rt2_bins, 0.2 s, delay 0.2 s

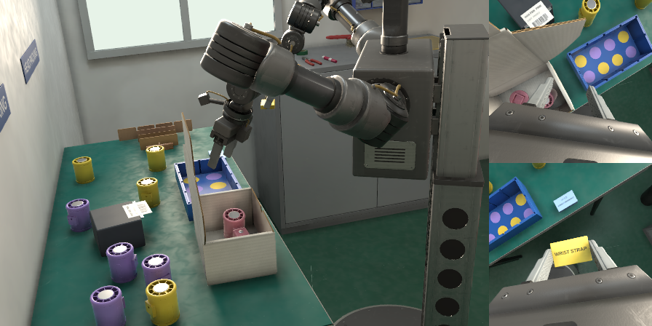R 447 -238 193, 41 9 -91, 21 -98 0, 68. L 447 238 191, 41 -9 -91, -21 -98 0, 64. Base. Camera -1 1413 697, 29 -88 -39, -96 -28 -7

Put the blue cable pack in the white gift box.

0 128 128 128 128 128 128 101 128 127 128 128 128 128 106 122 128 107
